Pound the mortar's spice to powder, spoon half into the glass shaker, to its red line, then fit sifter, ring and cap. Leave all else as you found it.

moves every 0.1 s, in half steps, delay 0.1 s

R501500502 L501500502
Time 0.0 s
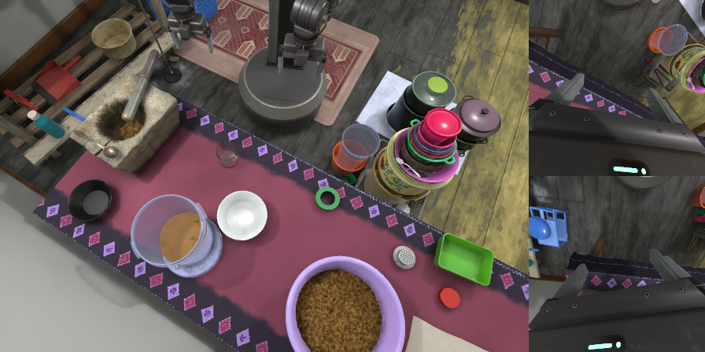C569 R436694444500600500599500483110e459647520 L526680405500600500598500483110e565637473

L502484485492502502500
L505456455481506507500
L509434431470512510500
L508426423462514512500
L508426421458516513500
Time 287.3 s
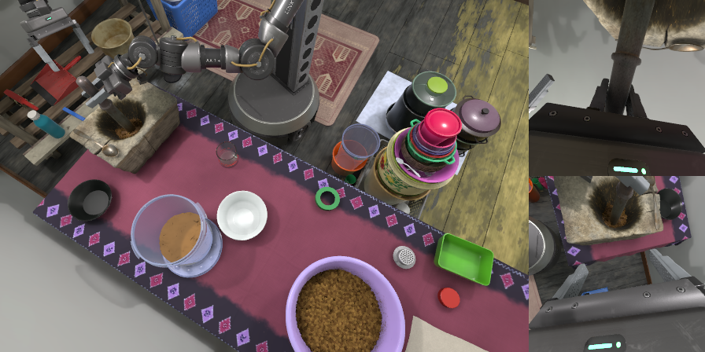C569 R355667404527585455449473418110e404627478 L373665369419536454549499413029e495660403

L505450509
L521656501
L535712499
L523540533e514522513
L492318577e443450497
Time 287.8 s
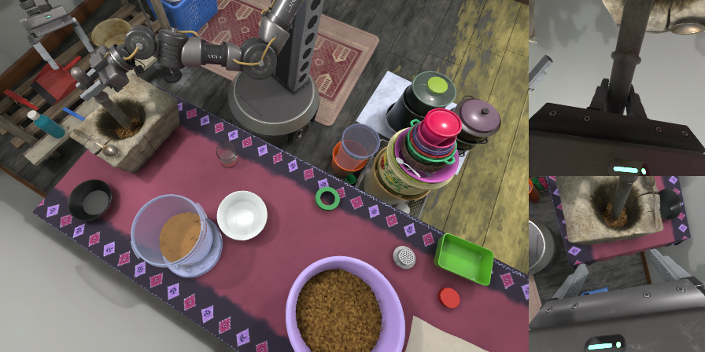C569 R355667406527585455449473418110e404627478 L375665369419536454550500413029e497662403

L476300597
L485440574
L509640495
L528694435e563552502
L529554436e527510485
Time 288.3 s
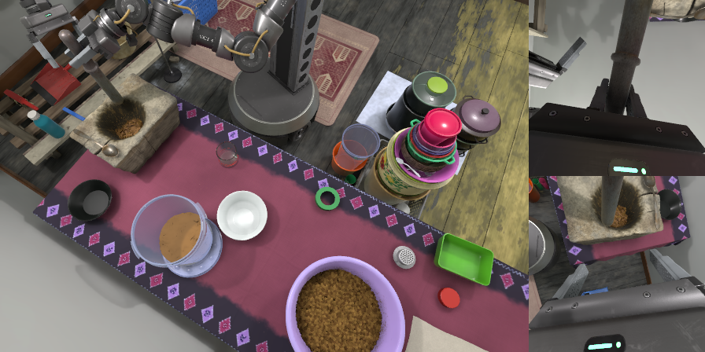C569 R355666407527585454449472419110e404627478 L372646383418533453549500413029e491657403

L501322479e459444472
L490300515
L500440516
L511646489
L526708466
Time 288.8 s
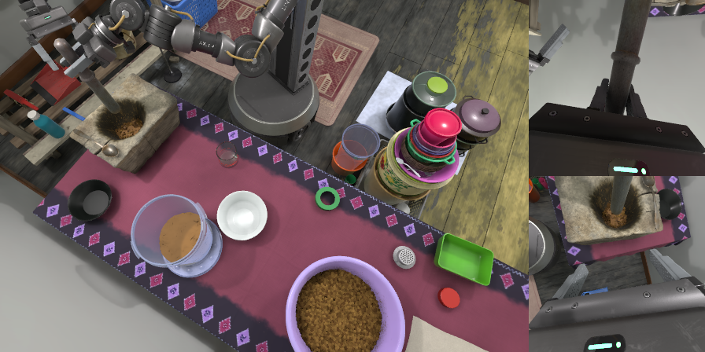C569 R355667407527585455449473418110e404628478 L373642375419535454549500413029e491655400

L543580489e543530499
L549354535e504480476
L555292566e484468479
L555354568
L532508535
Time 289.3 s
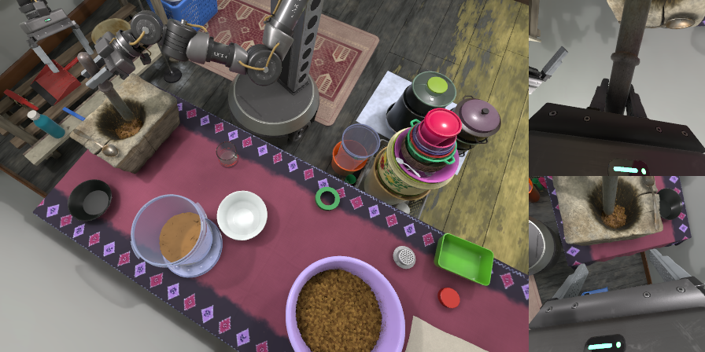C569 R354667405527585455449473418110e404627478 L381646376419536454549500413029e498659399

L488646478
L460706442
L467540461e482490501
L487324499e439442481
L502282522e437438482
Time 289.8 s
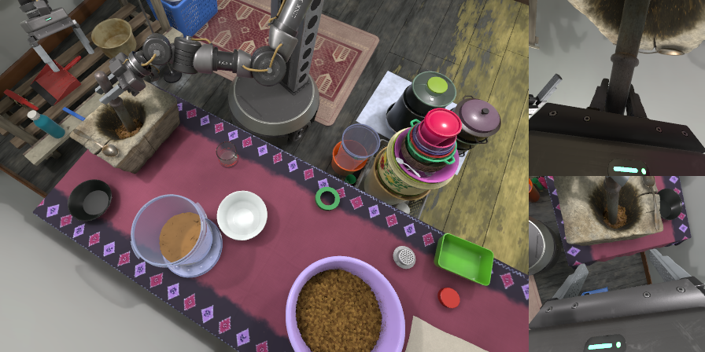C569 R354668405527585455449473418110e404627478 L379667373419535453550499413029e502663400

L505400519
L491604496
L477722469
L509636464
L552410476e520486468
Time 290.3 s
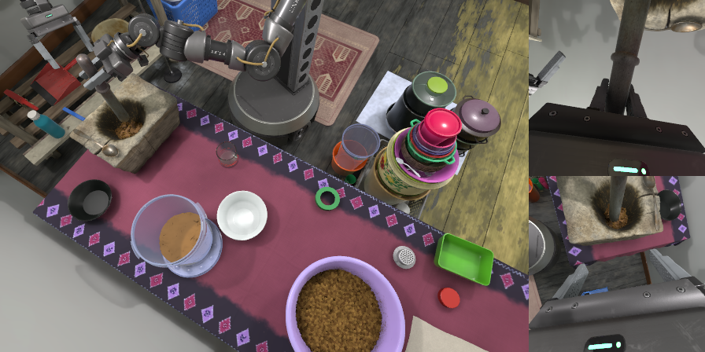C569 R355666406527585455449473418110e404627478 L376661373418535454549501413029e498660400

L580286491e508464454
L586324487
L556468491
L493616498
L442704507
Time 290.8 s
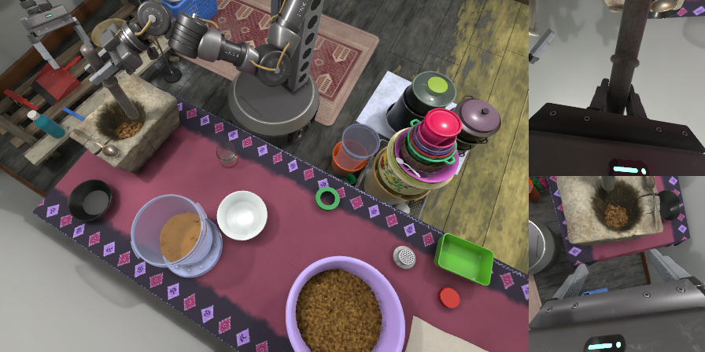C569 R356666406527585455449472418110e404627478 L391642368419536454550500413029e504660395

L446602516
L479376522
L509274518e439436475
L517336516
L502536514
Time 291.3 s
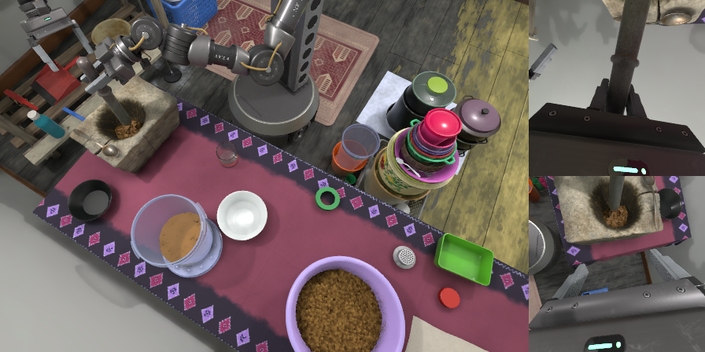C569 R354667405527585455449473418110e404627478 L381645370418535454550500413029e498658397

L469702508
L474672486
L499444451
L521292424e465422447
L532320427
